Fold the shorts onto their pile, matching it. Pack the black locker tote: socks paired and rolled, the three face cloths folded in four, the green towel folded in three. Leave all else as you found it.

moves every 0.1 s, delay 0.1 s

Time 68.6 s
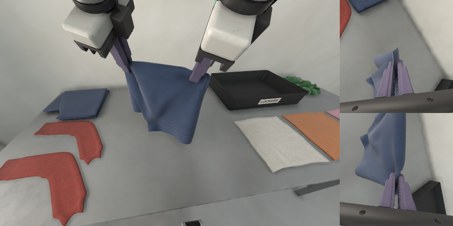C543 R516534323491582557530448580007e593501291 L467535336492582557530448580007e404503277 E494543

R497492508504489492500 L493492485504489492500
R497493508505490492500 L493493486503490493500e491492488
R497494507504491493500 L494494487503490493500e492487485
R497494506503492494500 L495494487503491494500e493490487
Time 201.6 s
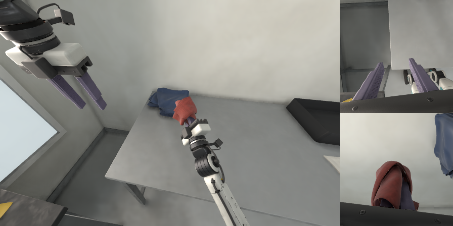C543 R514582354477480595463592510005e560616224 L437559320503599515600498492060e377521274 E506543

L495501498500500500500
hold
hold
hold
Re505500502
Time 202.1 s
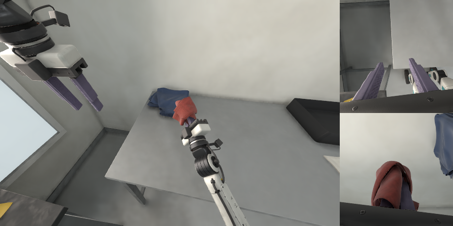C543 R514582354477480595463592510005e560616224 L436560319503599515600498492060e376522272 E506543

Re510500505
Re512499506
hold
hold
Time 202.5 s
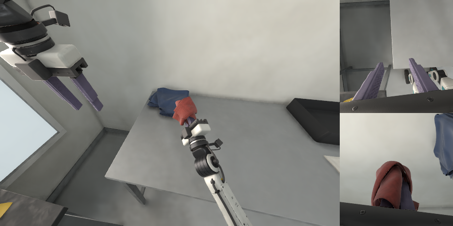C543 R514582354477480595463592510005e563616226 L436560319503599515600498492060e376522272 E506543

hold
B501500499
B501500494
B500500487
B500500481
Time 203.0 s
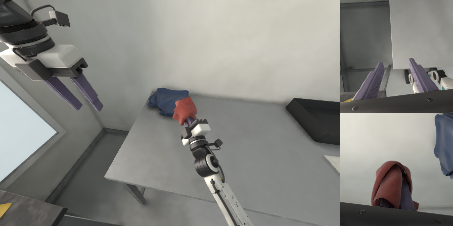C543 R514582354477480595463592510005e564616225 L436560319503599515600498492060e376522272 E506543

L500499500 B500500475
R501500500 B500500468
L501500501 B500500462
B500500457
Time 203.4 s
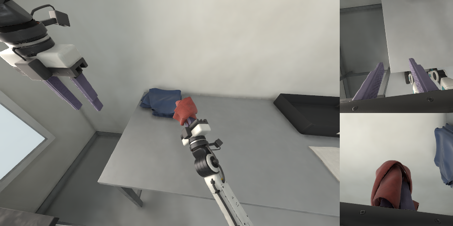C543 R514582354477480595463592510005e564616225 L436560319503599515600498492060e377522274 E506543

B500500452
B500500446
B500500441
R501501500 L501500500500501500500 B500500437
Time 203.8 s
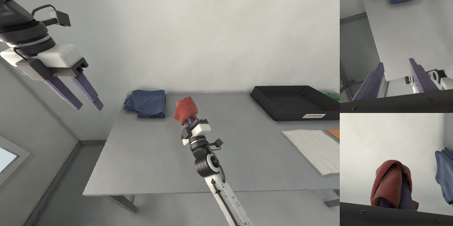C543 R514582354477480595463592510005e564616224 L436560319503599515600498492060e377522275 E506543

B500500433
B500500429
B500500426
B500500424
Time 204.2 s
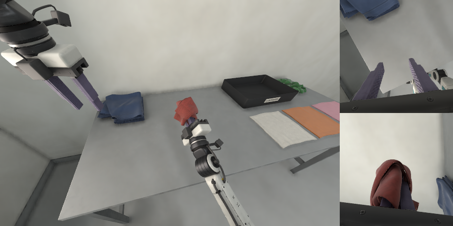C543 R515582354477480595463592510005e564616226 L436560319503599514600498491060e376522272 E506543

R501499500 B500500422
B500500419
B500500418
R500500500501501500500 B500500418
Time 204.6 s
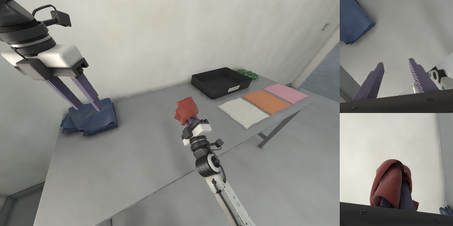C543 R515582354477481595463592510005e565616224 L436560319503599514600498491060e378522276 E506543

B500500417
L500500500 B500500417
B500500419
B500500420
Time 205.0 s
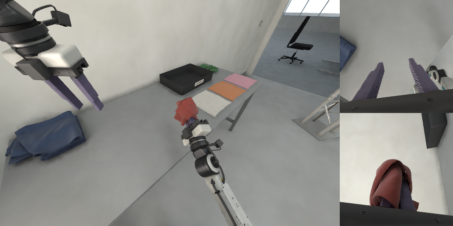C543 R515583354477480595463592511005e563616223 L436560319503599514600498491060e378522276 E506543

B500500422
B500500424
B500500427
B500500430
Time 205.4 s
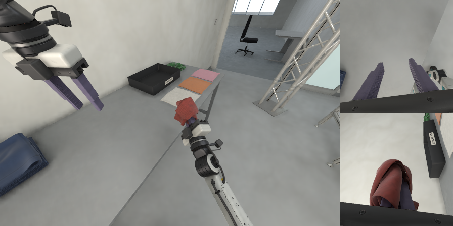C543 R515582354477480595463592511005e563616223 L436560319503599514600498491060e378522275 E506543

B500500434
B500500438
R499500500 B500500443
B500500447
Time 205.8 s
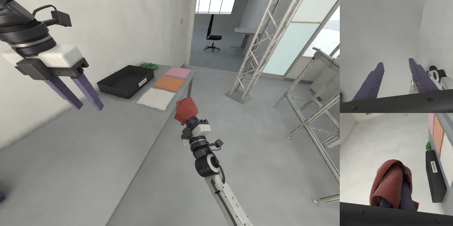C543 R515582354477480595463592511005e563616224 L436560319503599514600498491060e377522275 E506543

B500500452
R500499500 B500500458
L499500499 B500500465
R499499500 B500500470
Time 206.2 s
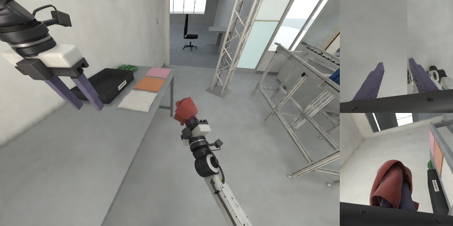C543 R515583354477480595463592511005e563616224 L436560319503599514600499491060e377522273 E506543

B500500476
R500500500500500500500 B500500483
R499500500 L499500500500499500500 B500500489
hold
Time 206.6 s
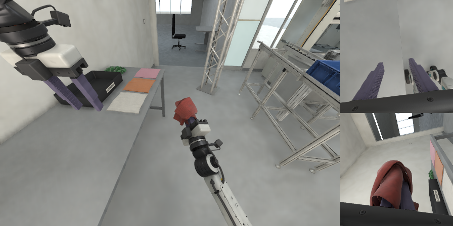C543 R514583354477480595463592511005e563616225 L436560319503599514600499491060e376522272 E506543

B506500499
B517500501
B531500500
B542500500
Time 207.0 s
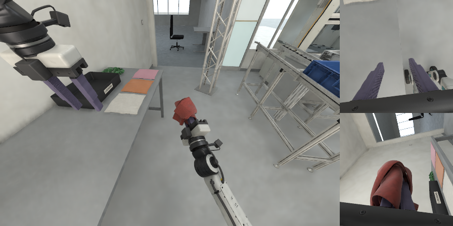C543 R514582354477480595463592511005e563616228 L435560319503599515600499492060e376522275 E506543

B551500500
B558500500
B561500500
B561500501
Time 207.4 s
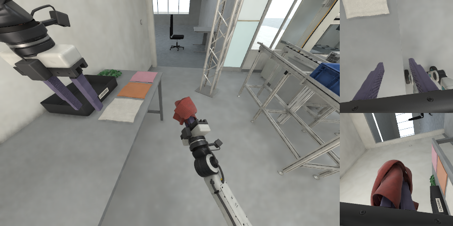C543 R514582354477480595463592511005e563616229 L435560319503599515600499492060e376522275 E506543

B558500501
L500499499 B553500500
B544500500
B534500500
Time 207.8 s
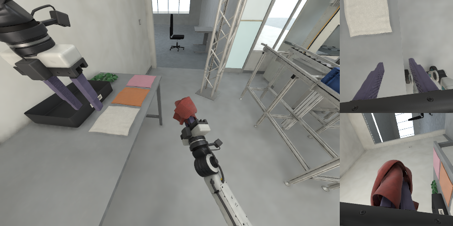C543 R514583354477480595463592511005e563616225 L435560319503599514600499492060e376522272 E506543

B522500500
B509500500
hold
B499500500
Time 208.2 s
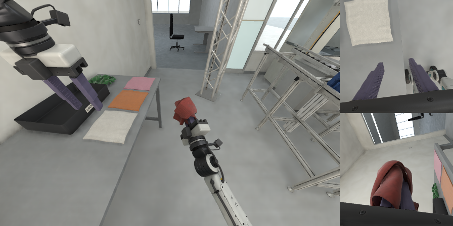C543 R514583354477480595463592510005e562616225 L435560319503599514600499492060e376522271 E506543

B501500500
B503500500
B504500500
B504500500
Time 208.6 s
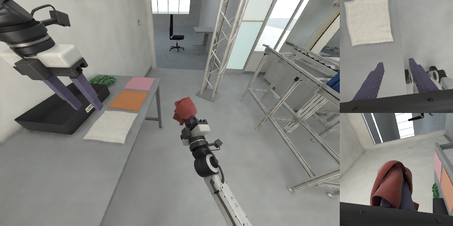C543 R514583354477480595463592511005e563616225 L436560319503599515600499492060e376522272 E506543

B504500500
B505500500
B505500500
B506500500
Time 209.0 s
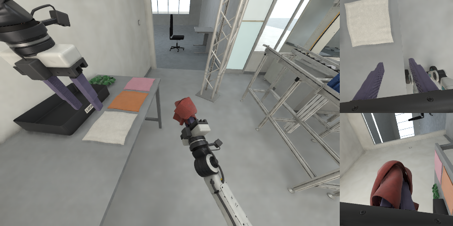C543 R514582354477480595463592511005e563616225 L436559319503599515600499492060e376522272 E506543

B506500500
B506500500
B507500500
B508500500
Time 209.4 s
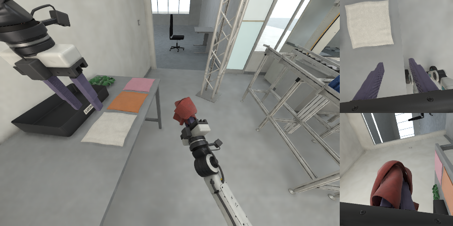C543 R514582354477480595463592511005e562616225 L435560319503599514600499492060e376522272 E506543

B508500500
B508500500
B509500500
B509500500
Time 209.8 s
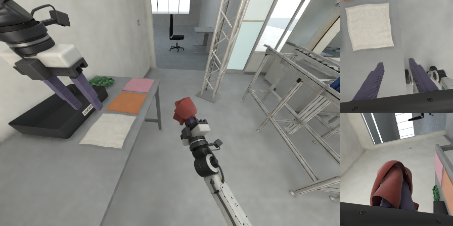C543 R514582354477480595463592511005e563616226 L435560319503599515600499492060e376522272 E506543

B509500500
B510500500
B510500500
B510500500
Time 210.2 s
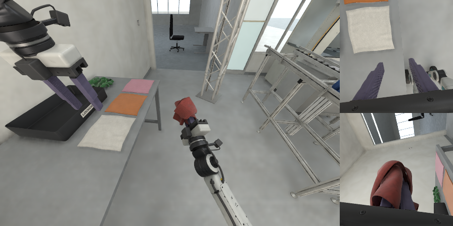C543 R514582354477480595463592511005e563616226 L436559319503599515600499492060e376522272 E506543

B510500500
B511500500
B511500500
B511500500
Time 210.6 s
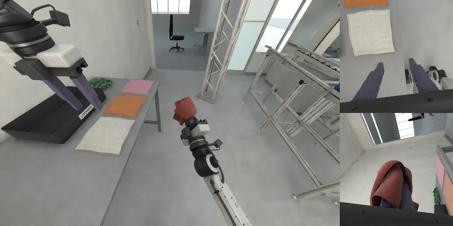C543 R514582354477480595463592511005e563616226 L436560319503599515600499492060e376522273 E506543

B511500500
B511500501
B510500501
B510500500
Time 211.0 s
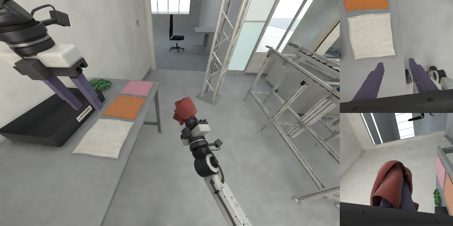C543 R514582354477480595463592511005e563616226 L435560319503599514600499492060e376522272 E506543

B511500499
B511500500
B510500500
B510500500
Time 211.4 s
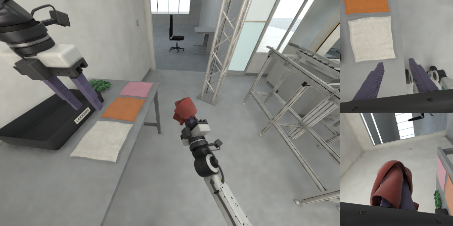C543 R514583354477480595463592511005e562616225 L435560319503599514600499492060e376522272 E506543

B510500500
B509500500
B509500500
B509500500
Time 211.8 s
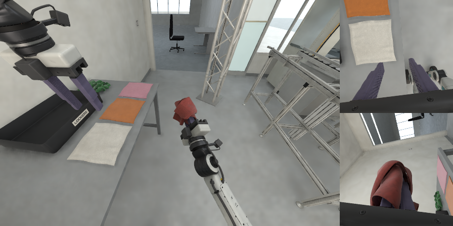C543 R514583354477480595463592511005e562616225 L435560319503599514600499492060e376522272 E506543

B508500500
B508500500
B508500500
B507500500
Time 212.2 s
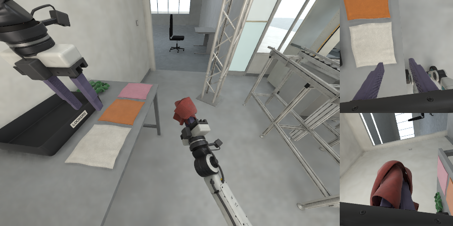C543 R514582354477480595463592511005e563616226 L436559319503599515600499492060e376522272 E506543

B506500500
B506500500
B506500500
B505500500
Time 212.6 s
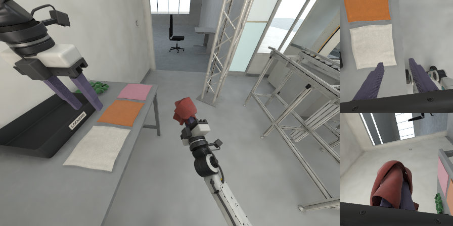C543 R514582354477480595463592511005e563616225 L436559319503599515600499492060e376522272 E506543

B505500500
B504500500
B503500500
B503500500
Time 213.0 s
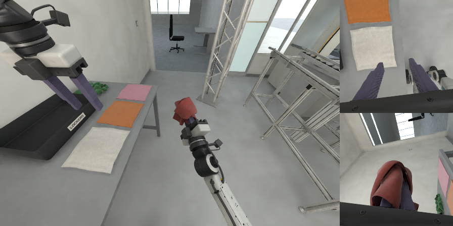C543 R514582354477480595463592511005e562616225 L436560319503599514600499492060e376522272 E506543

hold
B502500500
hold
B501500500
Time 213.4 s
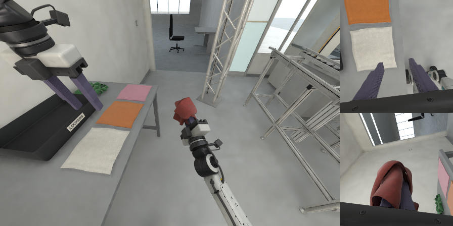C543 R514582354477480595463592511005e563616225 L436560319503599515600499492060e376522272 E506543

B508500500
B520500501
B533500501
B544500500
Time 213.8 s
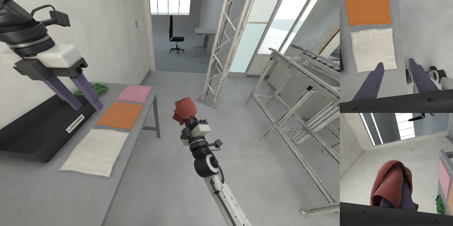C543 R514582354477480595463592511005e563616228 L436559319503599515600499492060e376522275 E506543

B552500500
B558500500
B561500500
B561500500
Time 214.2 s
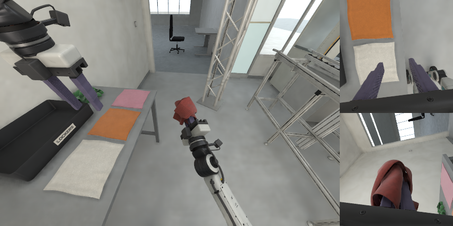C543 R514582354477480595463592511005e563616229 L435559319503599515600498492060e376522275 E506543

B557500501
B551500501
B542500500
B531500500
